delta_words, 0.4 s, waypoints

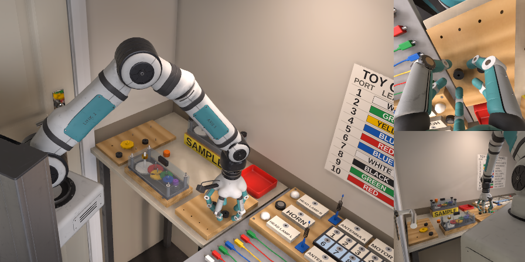R 167 1080 1107, -1 100 0, 51 1 86, 58, tips 0 -37 146, 36 -12 146, 22 30 146, -22 30 146, -35 -11 147. Base. Camera 1928, 4 58 82, 100 -7 0

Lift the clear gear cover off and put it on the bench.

R left 42 up 58 away 37 ccw 18 close 1t500500500i500500500m500500500r500500500l500500500
